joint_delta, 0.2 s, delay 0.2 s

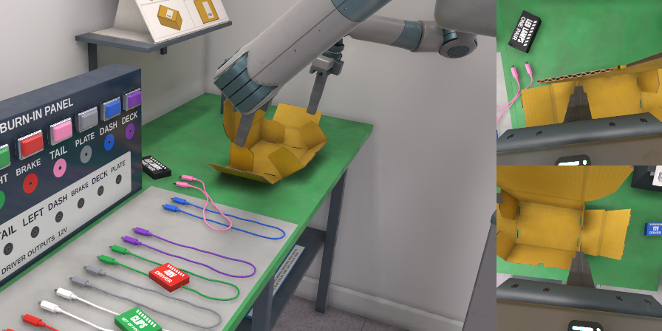R joints 23 39 -43 110 39 -90 34, 525 -263 127, 17 3 -99, 20 -98 0, 0. L joints 42 15 -73 88 31 -76 81, 592 -10 84, 29 -11 -95, 20 -96 18, 0. Torso joints 931. Base. Camera -193 1144 629, 50 -77 -40, -82 -57 7

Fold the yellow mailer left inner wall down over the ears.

R501499500493500504496500 L496497497485497510497500 B500500500
